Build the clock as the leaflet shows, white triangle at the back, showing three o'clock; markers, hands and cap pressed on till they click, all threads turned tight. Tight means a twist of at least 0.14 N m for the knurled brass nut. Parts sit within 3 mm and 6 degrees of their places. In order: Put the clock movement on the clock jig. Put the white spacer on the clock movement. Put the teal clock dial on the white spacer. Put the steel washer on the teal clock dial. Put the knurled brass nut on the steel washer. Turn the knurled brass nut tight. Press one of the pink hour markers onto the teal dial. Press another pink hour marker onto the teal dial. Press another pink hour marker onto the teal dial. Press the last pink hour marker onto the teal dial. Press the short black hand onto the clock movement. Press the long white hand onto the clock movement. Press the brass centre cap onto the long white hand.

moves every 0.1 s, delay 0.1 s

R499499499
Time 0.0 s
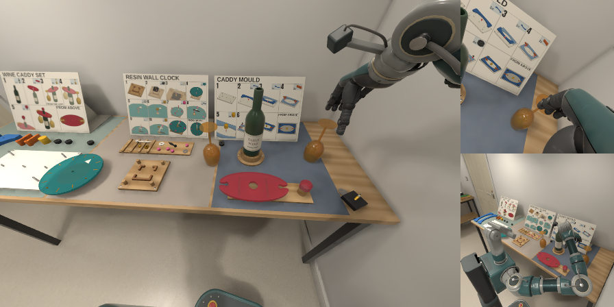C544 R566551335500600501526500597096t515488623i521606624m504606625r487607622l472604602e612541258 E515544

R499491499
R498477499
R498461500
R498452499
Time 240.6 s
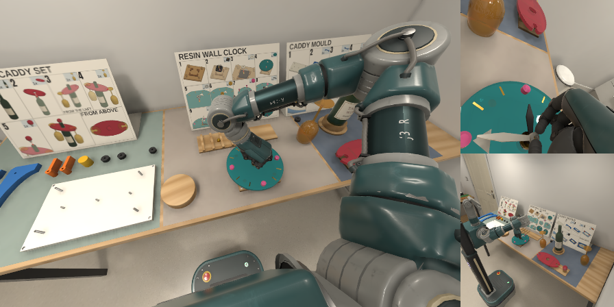C553 R521609321499600500597501476003t518533606i518558608m507545562r490543556l478542551e568530317 E486553

Rt500495500i499507500m500499503r500498502l500499502
Rt500497500m500498507r500499504
Rm500499508r500497505l501498506
R499498499t499502500i500499500m500499507r500499506l501499503
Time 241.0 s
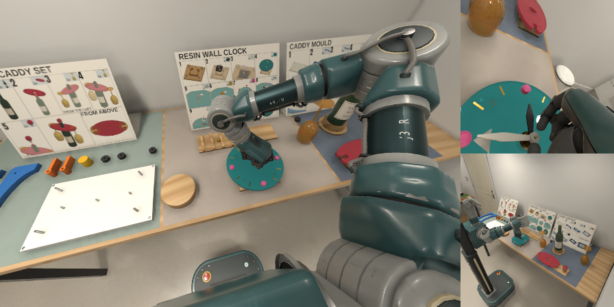C553 R521609321499600500597500476010t518529606i518564608m507544565r490541558l478541552e568530317 E486553

R497490501500502500500m499500505
R494483504501505500500t500502500r500500504l501499503
R488487509501510500500m500500502
R482497515501515500500r500500502
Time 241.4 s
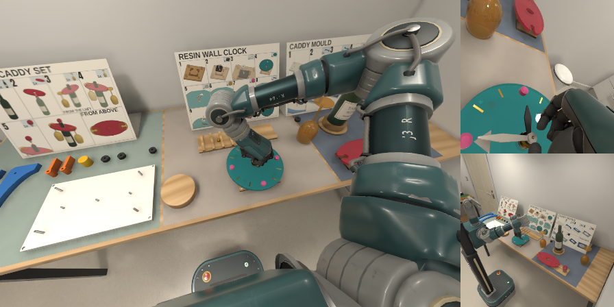C553 R520606322499600500596501473008t517530606i518564608m506543573r490540564l479540556e568529317 E486553

R479503519501518500500r500500501l500500502
R479503519501519501500m500501501l500500501
R479502519501519501500e482503506
R479503518502518501500
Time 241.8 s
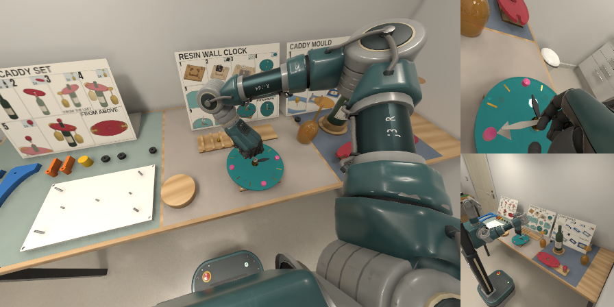C553 R512605330499600501587501450007t518531606i518563608m507543574r490540566l479539559e561530319 E486553

R479504519502518500500
R479504518501518501500
R479505519501518501500
R479505519502519501500
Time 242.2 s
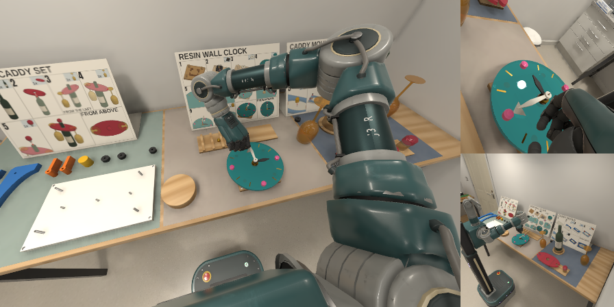C553 R504607338499600503571502429008t518531606i518563608m506544574r490540566l479539559e553533322 E486553

R479507518502519501500
R479507518502518502500
R479507519502518502500
R479507519502518502500
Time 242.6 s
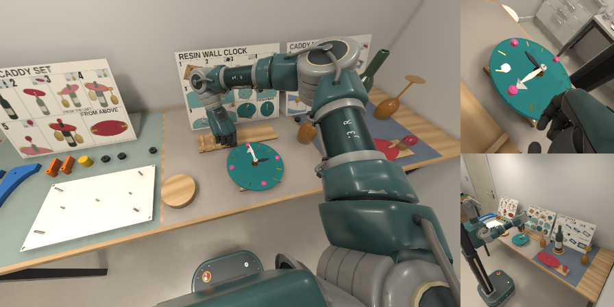C553 R495610346499600505549505413008t518531606i518563608m506544574r490540566l479539559e545537324 E486553

R481507516501517501500
R484508513501514501500
R490509508501508501500
R496510502501503501500
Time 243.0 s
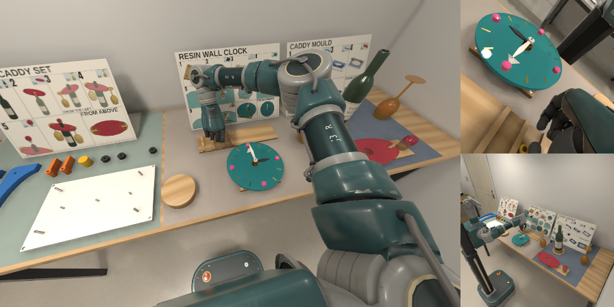C553 R488613354499600506526506404008t518531606i518563608m506544574r490540566l479539559e537543325 E486553

R499506499
R500502499
hold
hold
R500503499
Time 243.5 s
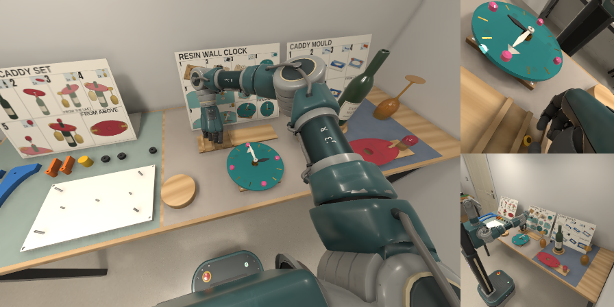C553 R487616355498600507524507403008t518531606i518563608m506544574r490540566l479539559e536545325 E486553

R501507500
R501510500
R500510500
R499508499
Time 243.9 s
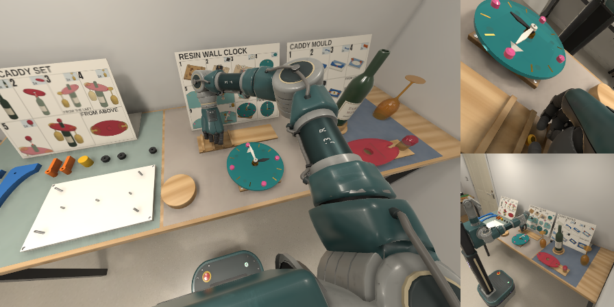C553 R487618355498600507524507403008t518531606i518563608m506544574r490540566l479539559e536546325 E486553

R499505498
R500502498
hold
hold
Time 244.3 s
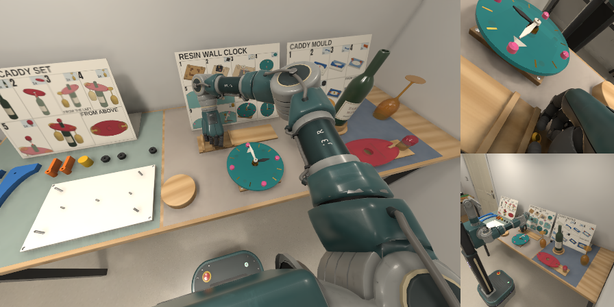C553 R487621355498600507524507403008t518531606i518563608m506544574r490540566l479539559e536548325 E486553

Rt500503500i501497500
Rt500505500i501494500
R499500499
Ri501494500
Rt500498499i500498498
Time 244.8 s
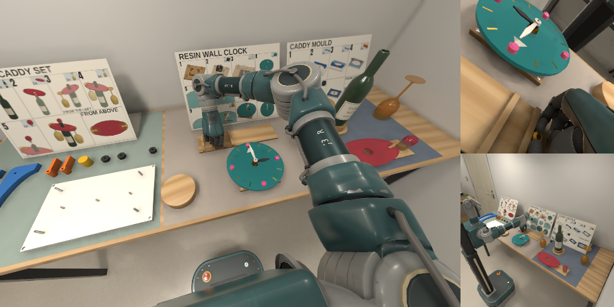C553 R487621356498600507524507403002t518534607i518560609m506544574r490540566l479539559e536548325 E486553

Rt500501498i500496497m500500498r500500499l500500499
Rt501504497i501495496m500500497r500500497l501500497
Rm500500497
Rt500506498i501494498m500500497r500500497
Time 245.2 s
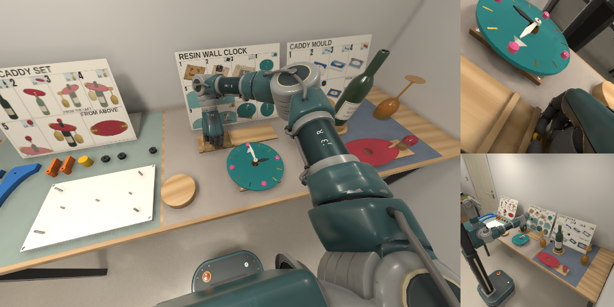C553 R487621356498600507524507403002t518534606i518558608m507544572r490540564l479539558e536548325 E486553

Rm500500497r500500497l501500497
R500499499m500500497
Ri501494497m500500497r500500497
Rm500500497r500500497l500500498
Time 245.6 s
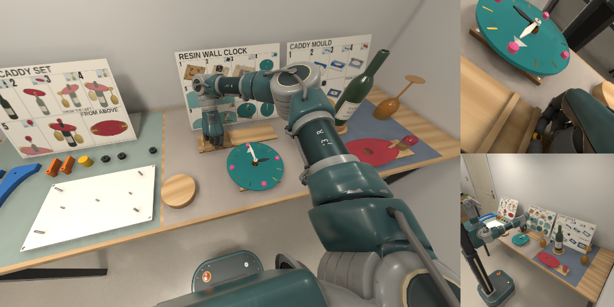C553 R487621356498600507524507403002t518534606i518558608m507544569r490540561l479539555e536548325 E486553

hold
Rm500500497r500501498l500501498
R500497498
R501487497
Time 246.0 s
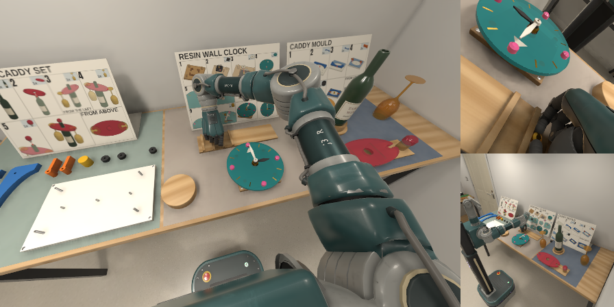C553 R487621356498600507524507403002t517534606i518558608m507544565r491540558l479540552e536548325 E486553

R505476493t501506497m500501498r499501499l500501499
R516474482e527478497
R528477471t501504498i501496497r499501499e542475494
R535481465t501503499i501496498r500502499l500501500
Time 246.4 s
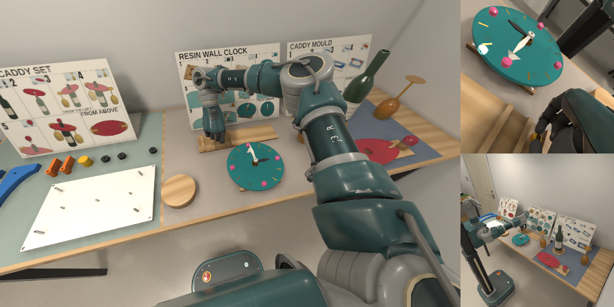C553 R490613352498600507524507403002t518534606i518558608m507545563r490541557l479541551e542542325 E486553

R536482464t500504498m500500501
R535484464i501495497
R535486464t500505498i501494497m499500500
R534488464t501506497m500500499
